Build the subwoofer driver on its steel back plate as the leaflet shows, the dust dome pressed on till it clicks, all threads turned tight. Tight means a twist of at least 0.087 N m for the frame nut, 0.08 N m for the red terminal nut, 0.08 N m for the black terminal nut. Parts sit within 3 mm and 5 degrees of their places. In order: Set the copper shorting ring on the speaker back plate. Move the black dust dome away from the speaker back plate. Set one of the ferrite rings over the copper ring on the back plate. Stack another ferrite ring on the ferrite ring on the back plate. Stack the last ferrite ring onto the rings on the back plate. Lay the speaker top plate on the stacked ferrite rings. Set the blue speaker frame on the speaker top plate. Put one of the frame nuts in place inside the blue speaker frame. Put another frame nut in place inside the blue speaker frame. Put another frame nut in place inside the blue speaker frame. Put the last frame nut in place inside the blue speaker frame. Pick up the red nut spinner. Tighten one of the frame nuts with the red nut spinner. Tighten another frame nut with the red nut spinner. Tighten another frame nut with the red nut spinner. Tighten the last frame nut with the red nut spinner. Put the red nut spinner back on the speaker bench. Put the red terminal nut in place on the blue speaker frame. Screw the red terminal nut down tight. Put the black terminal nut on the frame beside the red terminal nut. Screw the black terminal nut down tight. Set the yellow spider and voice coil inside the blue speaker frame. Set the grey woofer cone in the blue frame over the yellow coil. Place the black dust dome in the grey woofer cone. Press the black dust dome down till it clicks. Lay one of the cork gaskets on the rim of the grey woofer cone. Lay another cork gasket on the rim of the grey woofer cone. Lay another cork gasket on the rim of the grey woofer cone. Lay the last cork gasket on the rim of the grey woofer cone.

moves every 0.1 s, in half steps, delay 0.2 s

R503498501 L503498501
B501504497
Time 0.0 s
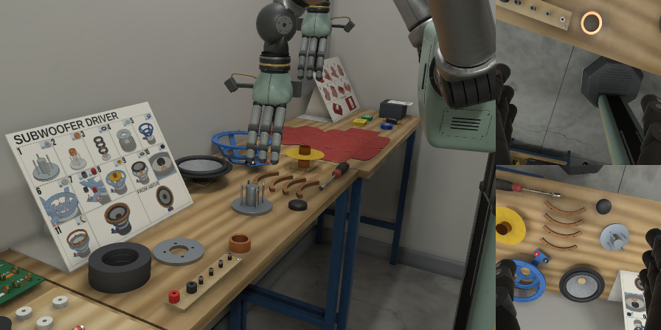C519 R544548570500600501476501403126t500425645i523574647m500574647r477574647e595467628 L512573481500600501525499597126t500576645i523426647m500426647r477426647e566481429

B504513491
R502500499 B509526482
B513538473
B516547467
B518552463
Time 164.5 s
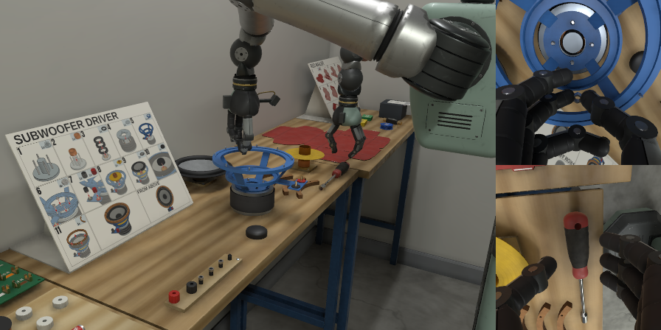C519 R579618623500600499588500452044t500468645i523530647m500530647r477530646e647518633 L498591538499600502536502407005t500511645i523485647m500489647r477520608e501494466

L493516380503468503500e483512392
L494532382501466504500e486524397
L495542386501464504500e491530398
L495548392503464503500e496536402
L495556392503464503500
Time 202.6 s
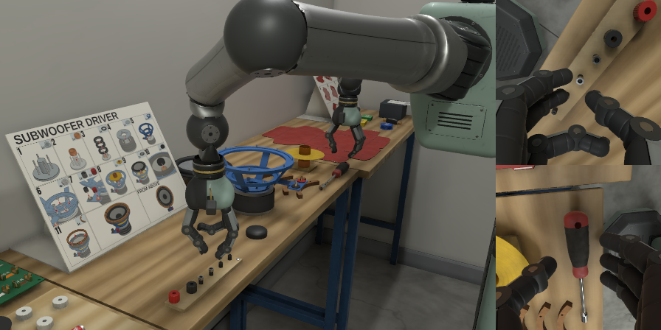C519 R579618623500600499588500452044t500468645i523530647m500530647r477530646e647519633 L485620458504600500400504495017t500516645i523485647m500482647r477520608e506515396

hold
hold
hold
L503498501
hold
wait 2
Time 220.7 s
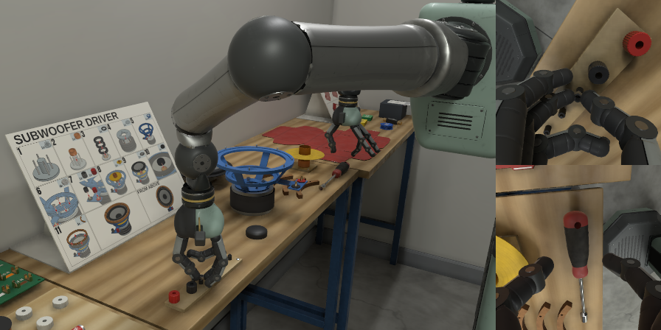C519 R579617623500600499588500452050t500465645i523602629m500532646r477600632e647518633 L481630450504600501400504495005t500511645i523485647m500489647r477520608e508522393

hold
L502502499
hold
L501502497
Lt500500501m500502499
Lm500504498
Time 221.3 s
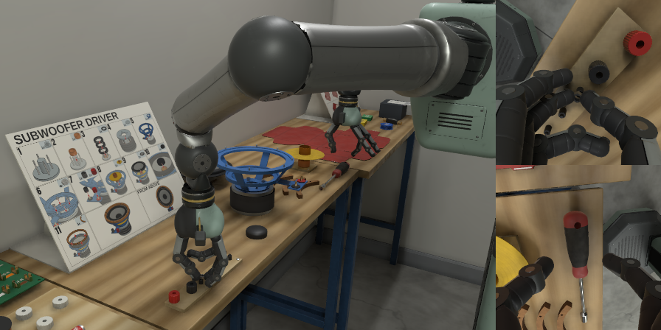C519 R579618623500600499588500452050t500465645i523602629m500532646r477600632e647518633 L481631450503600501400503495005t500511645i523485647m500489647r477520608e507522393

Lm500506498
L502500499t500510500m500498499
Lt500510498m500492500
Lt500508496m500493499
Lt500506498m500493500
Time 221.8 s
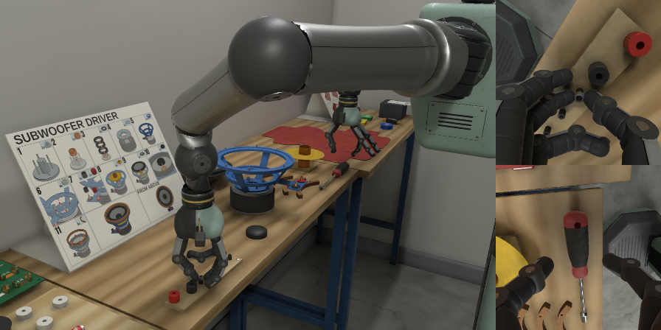C519 R579618623500600499588500452050t500465645i523602629m500532646r477600632e647518633 L480631450503600501400504495014t500518646i523485647m500487646r477520608e507522393

Lt500501500m500498500
Lt500499501
Lt500497501
Lm500501500
hold
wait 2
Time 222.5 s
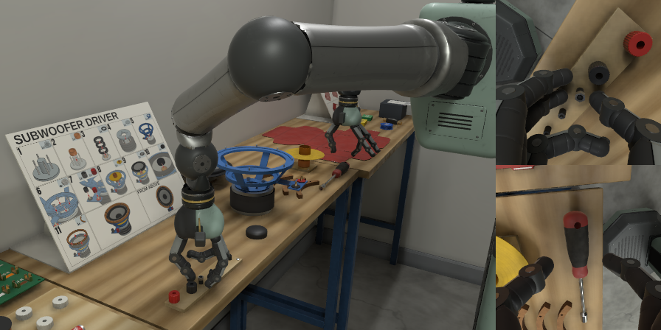C519 R579618623500600499588500452050t500465645i523602629m500532646r477600632e647518633 L481631450503600501400503495020t500520645i523485647m500482646r477520608e507522393

L501498497
L501498496
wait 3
Lt500492500m500507500
hold
Lm500507500
hold
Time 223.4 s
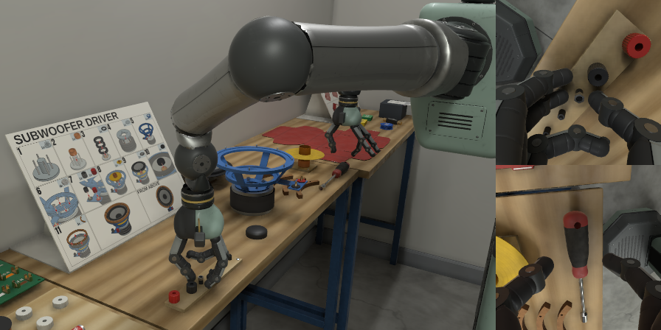C519 R579618623500600499588500452050t500465645i523602629m500532646r477600632e647518633 L480631450503600501400503495015t500517645i523485647m500485647r477520608e508522393

Lt500497500m500504500
Lt500495500m500506499
Lt500494500m500508499
Lt500493499m500510498
Lt500492498m500511496
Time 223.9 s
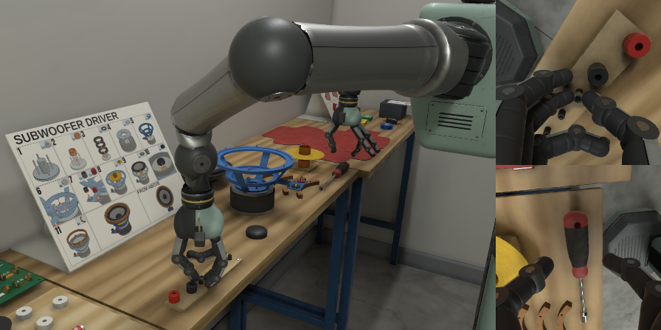C519 R579618623500600499588500452050t500465645i523602629m500532646r477600632e647518633 L480631450503600501400503495006t500512646i523485647m500488647r477520608e508522393

Lt500492497m500512495
hold
hold
L502498499
L502496499
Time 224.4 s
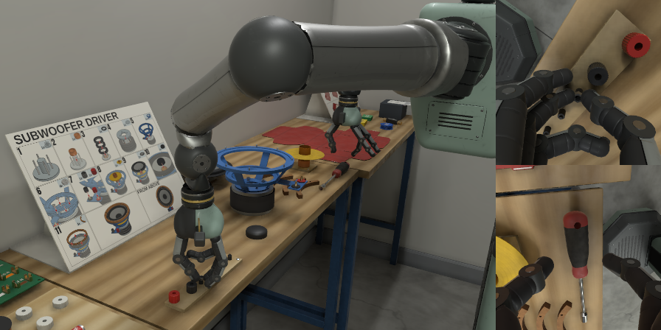C519 R579618623500600499588500452050t500465645i523602629m500532646r477600632e647518633 L480631450503600501400503495005t500512646i523485647m500489648r477520608e508522393

L501496497
hold
L502498499
hold
L502496499
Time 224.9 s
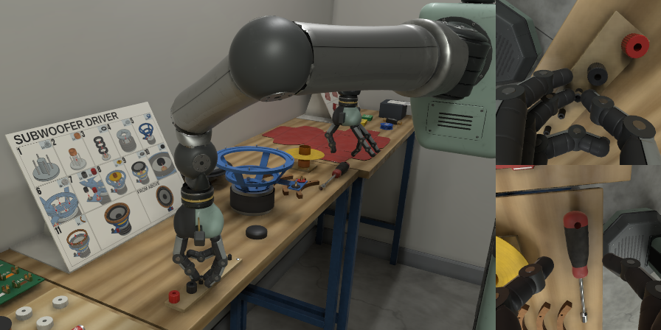C519 R579618623500600499588500452050t500465645i523602629m500532646r477600632e647518633 L480630450503600501400504495005t500512646i523485647m500489648r477520608e508522393

L502492499
L502482499500502500500
L504462505500510500500
L507442515500522500500
L513428540503542501500
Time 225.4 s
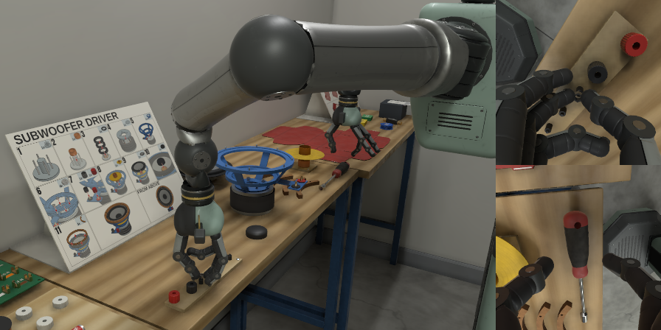C519 R579617623500600499588500452050t500465645i523602629m500532646r477600632e647518633 L480627450504600501400504496005t500512646i523485647m500489648r477520608e508520392

L522424564503560501500
L526426584503574501500
L529438592502584499500
L530446595502592499500e467446583
L532452595503594501500e474436591
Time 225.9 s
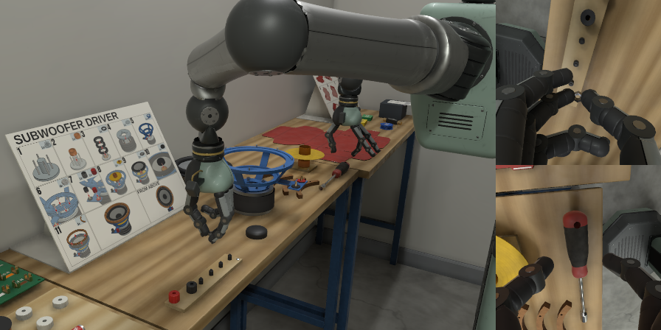C519 R579617623500600499588500452050t500465645i523602629m500532646r477600632e647518633 L485608466503600501412502547005t500512646i523485647m500489648r477520608e504512402

L531458591503594501500e479446589
L531462593502598499500e482458591
L529468592502594499500e486468591
L529472593503594501500e493468591
L530474595503596501500e498468596
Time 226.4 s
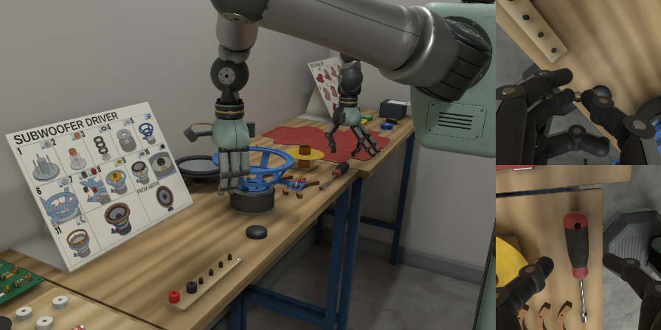C519 R579618623500600499588500452050t500465645i523602629m500532646r477600632e647518633 L494597493502600500484500599005t500512646i523485647m500489648r477520608e498498426

L531478599502596499500e504472600
L533484605502594499500e511476606
L536492606503590501500
L535506604503582501500
L531522597502572499500e516518602
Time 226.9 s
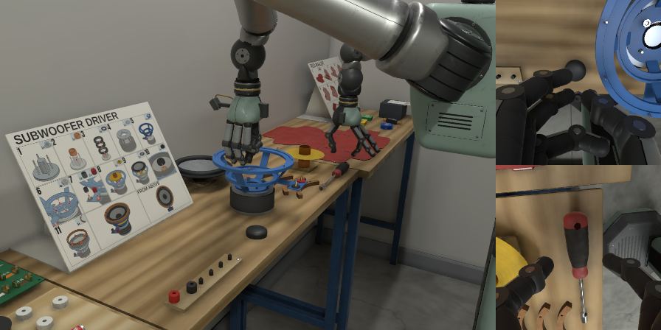C519 R579618623500600499588500452050t500465645i523602629m500532646r477600632e647519633 L503591521501600500568499574005t500512646i523485647m500489648r477520608e500490455

L524544570502554499500
L513562538503534501500
L504568511503518501500
L502566499
L501560496
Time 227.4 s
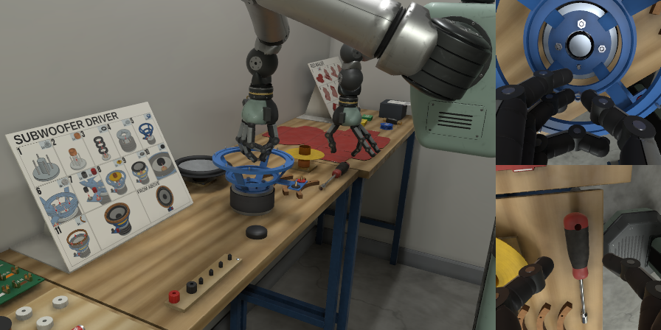C519 R579618623500600499588500452050t500465645i523602629m500532646r477600632e647518633 L509602541501600501595499530005t500512646i523485647m500489648r477520608e503497474

L501550496
L502526499
L501508497
hold
hold
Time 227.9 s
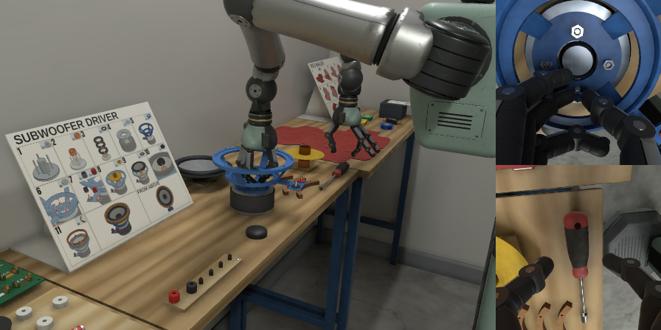C519 R579618623500600499588500452050t500465645i523602629m500532646r477600632e647518633 L509615541501600501596499530005t500512646i523485647m500489648r477520608e501504476

hold
hold
hold
L501498496
hold
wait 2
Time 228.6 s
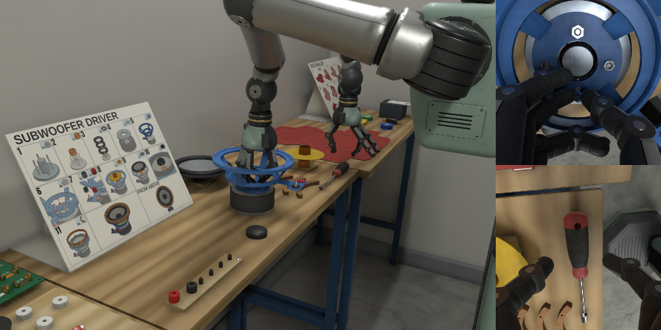C519 R579618623500600499588500452050t500465645i523602629m500532646r477600632e647518633 L509615541501600501595499530005t500512646i523485647m500489648r477520608e501504476

L499502498
L500506500
L500508500
hold
L501500497500500500500
hold
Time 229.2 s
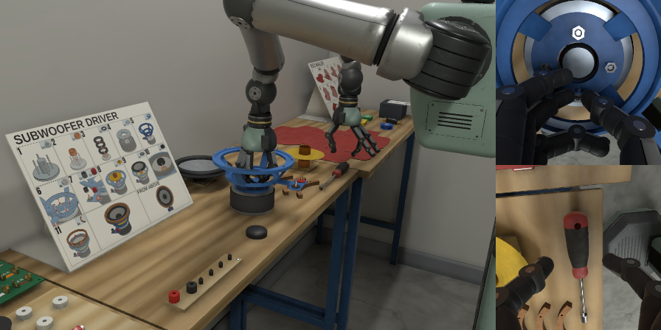C519 R579618623500600499588500452050t500465645i523602629m500532646r477600632e647518633 L509616541501600501595499530005t500512646i523485647m500489648r477520608e501505476

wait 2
Lt500513499m500492500
Lt500510498m500493499
Lt500508497
Lt500506499m500495500
Lt500500501m500498500
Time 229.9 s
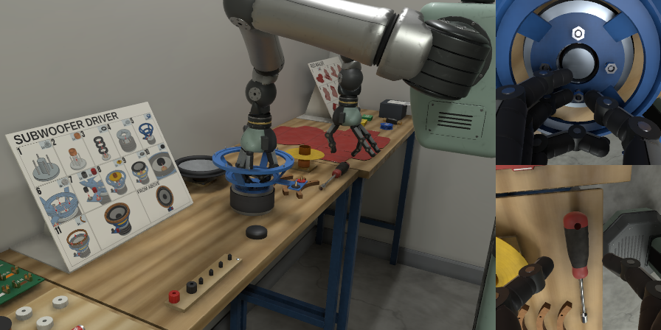C519 R579618623500600499588500452050t500465645i523602629m500532646r477600632e647518633 L509616541501600501596499530017t500519645i523485647m500484647r477520608e501505477

Lt500498501
Lt500495501m500501499
hold
Lt500498500
hold
Lt500501500
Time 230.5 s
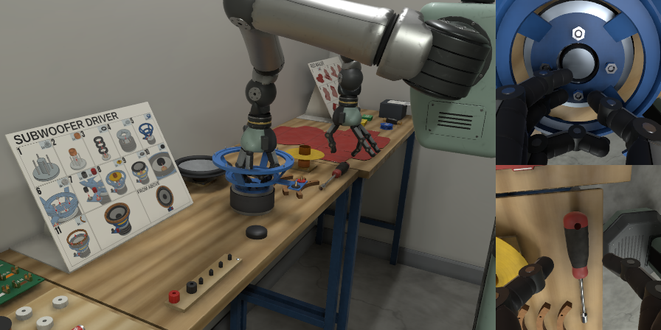C519 R579618623500600499588500452050t500465645i523602629m500532646r477600632e647518633 L509616541501600501595499530017t500517645i523485647m500483646r477520608e501505477

hold
R501502496503498501500
R500520494504498507500e506516500
R499538492508500512500e515530499
R499546492508500512500e513530500
R499546492506500511500e504524501
R500540494e496518501 Le501500502
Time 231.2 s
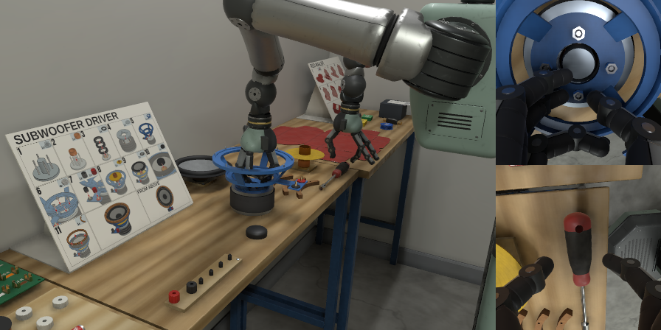C519 R579625622494600504588508453050t500465645i523602629m500532646r477600632e650523633 L509616541501600501596499530018t500518645i523485647m500483646r477520608e501506476

R501530497503500501500
R499516498
hold
hold
hold
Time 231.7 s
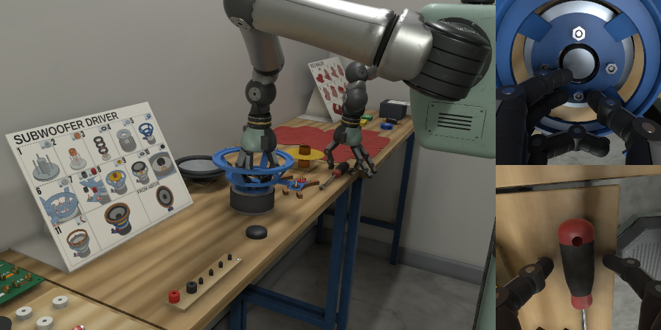C519 R578632622491599506588510453050t500465645i523602629m500532646r477600632e649526633 L508616541501600501595499530018t500518645i523485647m500483646r477520608e501505476

hold
hold
R501496496
hold
hold
hold
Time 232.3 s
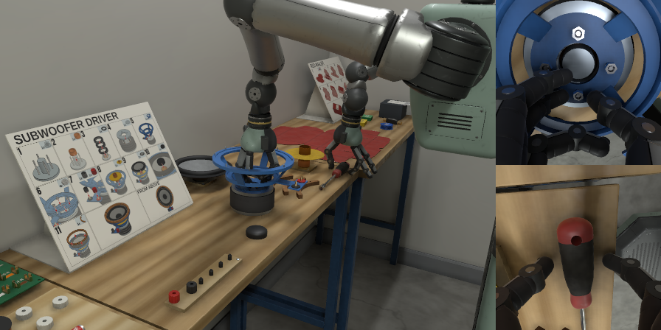C519 R579632621491599506588510453050t500465645i523602629m500532646r477600632e649526633 L509616541501600501596499530018t500518645i523485647m500483646r477520608e501505477

Rt500504500m500497500r500503498
Rt500505500m500495500
Rt500505500
Rt500505500m500496500
Rt500505500m500496500
Rt500505500m500496500
Rt500505500m500496500
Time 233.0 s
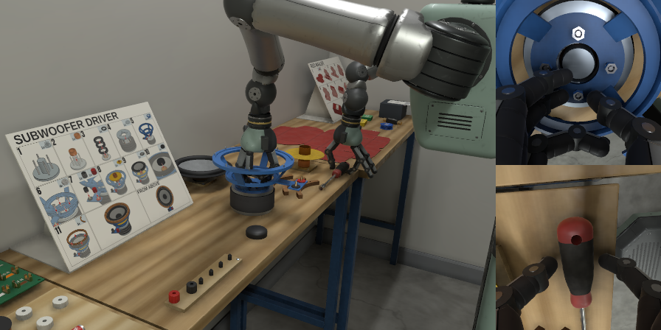C519 R578632621491599506588510453039t500470645i523602629m500527646r477602629e649526633 L509616541501600501596499530018t500518645i523485647m500483646r477520608e501505477

Rt500505500m500496500
Rt500505500m500496500
Rt500501500m500496500
Rt500502499i500499501m500497499r500499501
Ri500497503r500496503
Rt500504499i500495504m500496499r500495504
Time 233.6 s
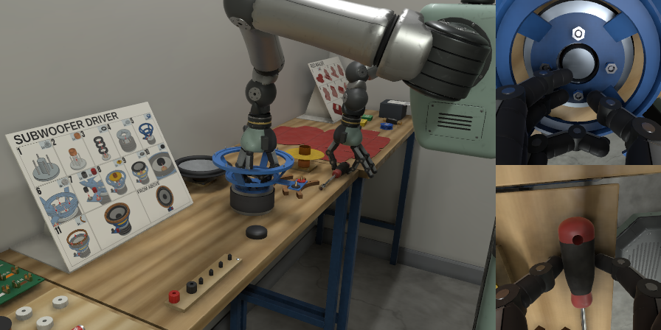C519 R579632621491599506588510453029t500476645i523602629m500523647r477602629e649526633 L509616541501600501596499530018t500518645i523485647m500483646r477520608e501505477

Ri500495504r500495504
hold
R501498497i500498502r500497502
hold
R501482496 L501486497
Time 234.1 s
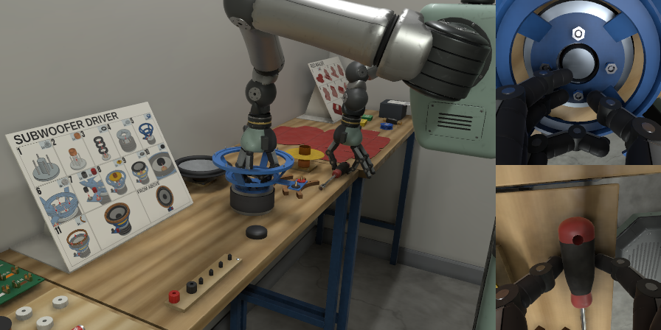C519 R578632621491599506588510453029t500476645i523597634m500523646r477596634e649526633 L509616541501600501596499530018t500518645i523485647m500483646r477520608e501505477

R497454492i500501499 L501464496
R493426485497498499500 L501446496
R489410474494498500500 L501440496
R482406466489500499500t500502499i500499500 L501438496500498500500
R476412460484500497500 L500440494500494500500
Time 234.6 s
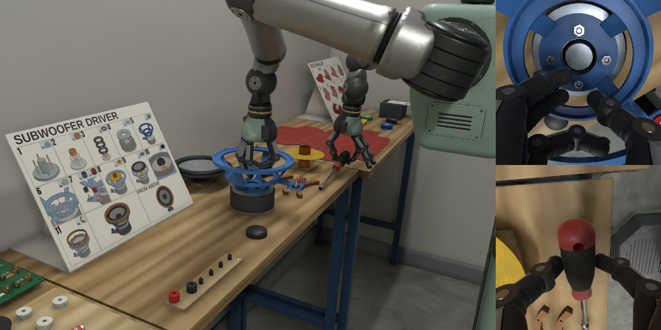C519 R577618618491600503588509453029t500477645i523597634m500523647r477595635e651523633 L509606541501600501596499529018t500518645i523485647m500483646r477520608e502499474

R470418449482500498500 L492446477500480500500
R465426440482500498500e456462502 L482454447500460500500
R462434431487500498500e448452501 L474464418500440500500
R459442421493500498500i500499501e439450500 L468480399500422500500
R457454415496500499500e430442492 L468492393500410500500
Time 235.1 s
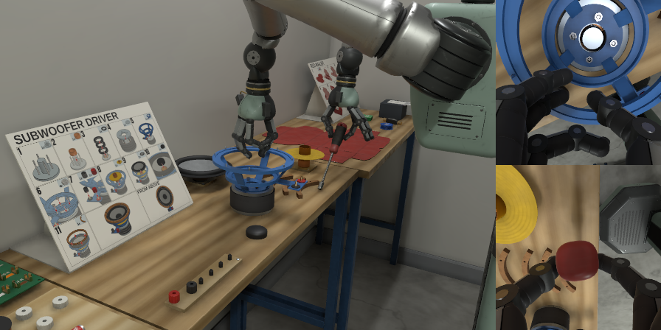C519 R569597604493599489588501453029t500476645i523595634m500523647r477595635e643514633 L505593531500600501583499556018t500518645i523485647m500483646r477520608e500492461

R455468416e424446488 L468498399500406500500
R460480425 L471502407497406499500e495514415
R468490437 L474506412497406499500e505498427
R480496458 L476508417498406501500e507500428
L475508420499404503500e507514426
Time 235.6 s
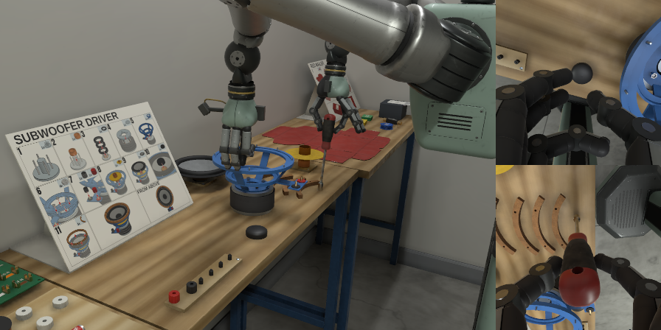C519 R558590583494599487588499453029t500476645i523595635m500523647r477595635e624502630 L496593504501600501509499600018t500518645i523485647m500483646r477520608e498495434

R501498496 L477510419498402501500e507524426
L478512421500404500500e510526429
L476514422500404500500
R502498499 L475516420498404501500
L475518420498404501500
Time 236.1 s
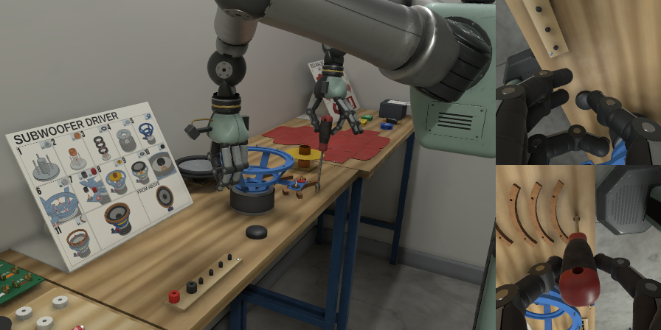C519 R557589581494599487588499453029t500476645i523595635m500523647r477595635e621501630 L488596482501600501426500568018t500518645i523485647m500483646r477520608e501501413

L475520420498404501500e522528440
L475520420499406503500e525526443
L475522420499406503500e526528447
L476530415498406501500e528532446
L472536410500404500500e531538447
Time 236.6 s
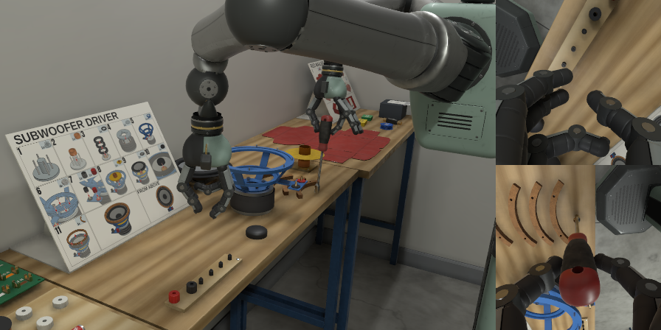C519 R556589581494599487588499453029t500476645i523595635m500523647r477595635e622501630 L481602460500600501401500483018t500518645i523485647m500483646r477520608e508509395

L472542412500410500500e530532456
L473552414498418501500e526534464
L479554431498434501500
L490550459499456503500
L496534482499476503500
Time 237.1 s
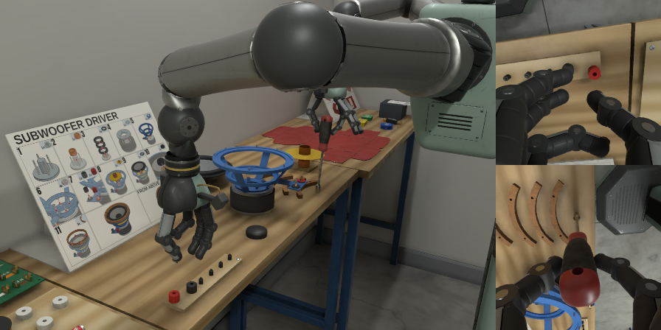C519 R556589581494599487588499453029t500476645i523595635m500523647r477595635e622502630 L473616436501600500444501417018t500518645i523485647m500483646r477520608e516519383

L501514496
hold
hold
L502496499500500500500
hold
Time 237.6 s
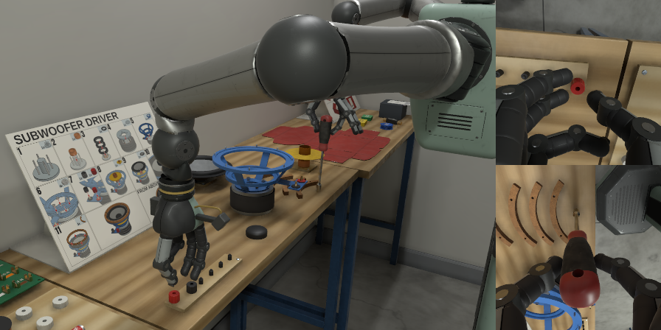C519 R556589581494599487588499453029t500476645i523595635m500523647r477595635e622501630 L472620434500600500453500412018t500518645i523485647m500483646r477520608e516521383

hold
R503500503 L503498501
hold
hold
hold
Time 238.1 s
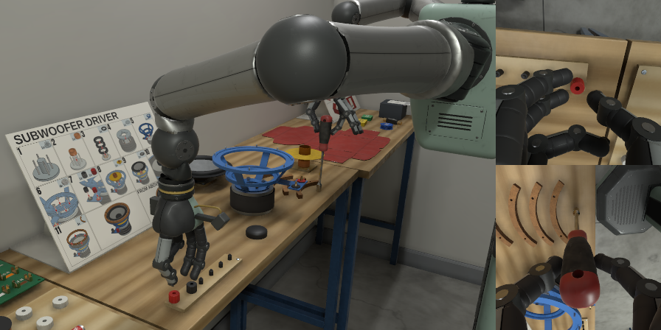C519 R556590581494599487588499453029t500476645i523595635m500523647r477595635e622502630 L472620434500600500453500412018t500518645i523485647m500483646r477520608e516521383

R504474499t500504499i500501500m500493498
R502450499t500508498i500499501m500487496r500498502
R502438499t500512497i500494504m500481493r500496503e510468492
R502436499500498500500t500513496i500495504m500480492r500494504e510454486
R499432498503486501500t500513496i500493504r500493504e508446480
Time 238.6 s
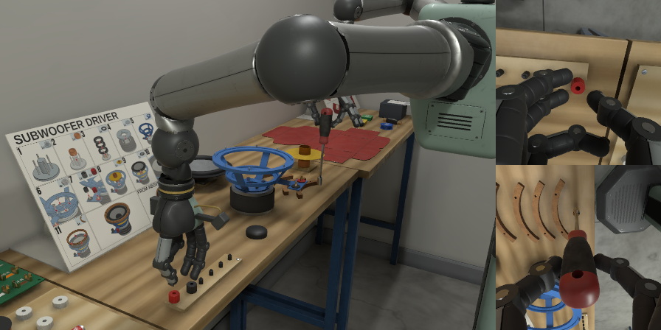C519 R557581581493599487588500453027t500477645i523593637m500522646r477594636e624498629 L472620434500600500453500412018t500518645i523485647m500483646r477520608e516520383

R494424496503470503500i500494504r500493504e503436472
R480412484506444504500i500496502r500493504e483426461
R461408471510420505500i500495503r500494503e462410443
R445422462511406507500r500494503e443414433
R434438455510400505500e432430430
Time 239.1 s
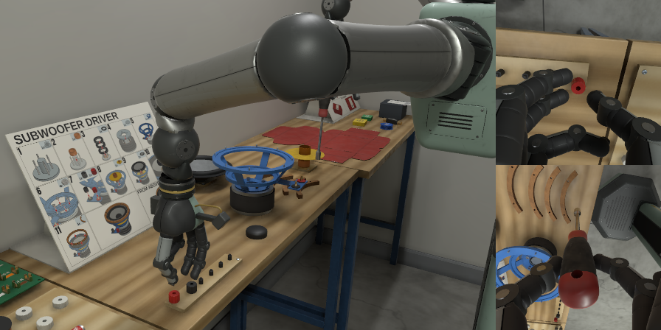C519 R552560578495599490600504493026t500477645i523586642m500521646r477584642e622478619 L472620434500600500453500412018t500518645i523485647m500483646r477520608e516520383

R431456452510398505500i500497501r500496502e423444427
R428470450509394503500e421454421
R428480450509394501500e422464419
R428488450507396502500i500497501r500498501e423478422
R428494450506394500500
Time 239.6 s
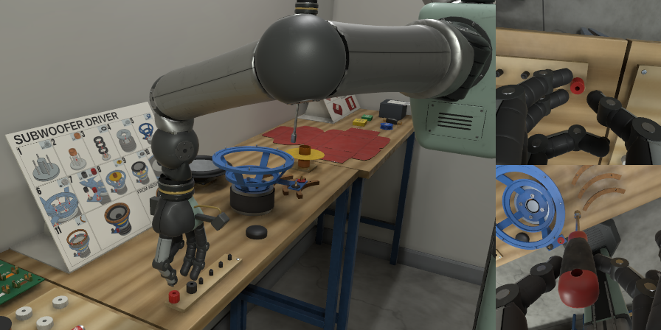C519 R532549565500600498561502579026t500477645i523581644m500521646r477579644e601463598 L472621434500600500453500412018t500518645i523485647m500483646r477520608e516520383

R428500450506396498500
R420508445505394496500
R417516441504398494500
R420528445503410495500
R432538453501426497500
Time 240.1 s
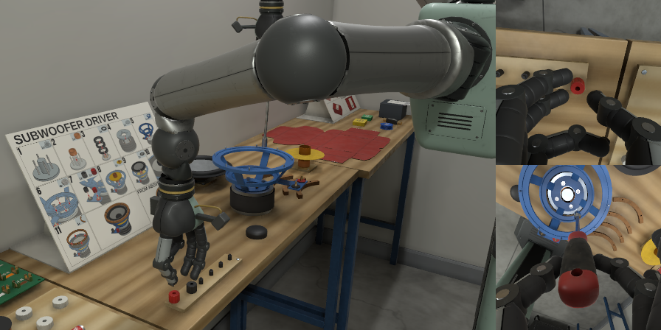C519 R510551550504600504467497594026t500477645i523578645m500521646r477578645e581461571 L472620434500600500453500412018t500518645i523485647m500483646r477520608e516520383

R457550472501450497500
R484556491502474499500
R500556500
R505546503
R504528501498500501500
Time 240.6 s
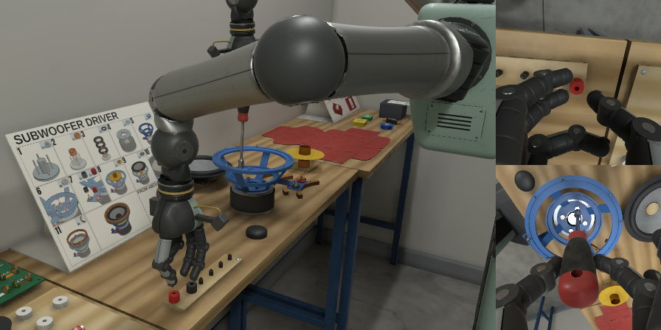C519 R499564542505600508432498573026t500477645i523578645m500521646r477578645e569468559 L472620434500600500453500412018t500518645i523485647m500483646r477520608e516520383

hold
hold
hold
hold
R503498503
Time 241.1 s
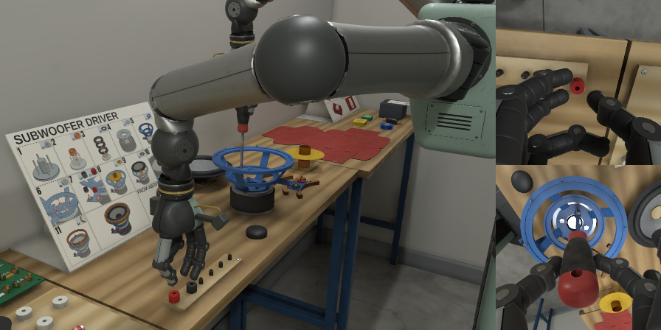C519 R499568542505600507432498573026t500477645i523578645m500521646r477578645e568470561 L472620434500600500453500412018t500518645i523485647m500483646r477520608e516520383

hold
hold
Ri500499500r500498500
Ri500492503r500492503
Ri500492503r500492503
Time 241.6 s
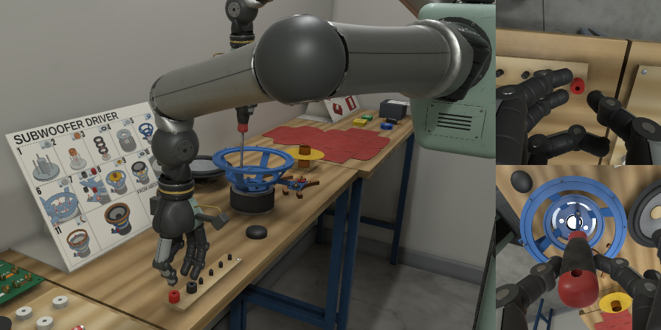C519 R499568542505600507432498573026t500477645i523578645m500521646r477577645e568470561 L472620434500600500453500412018t500518645i523485647m500483646r477520608e516520383

Ri500492503r500492503
Ri500492503r500492503
Ri500492503r500492502
Ri500492502r500492502
Ri500491502r500491502
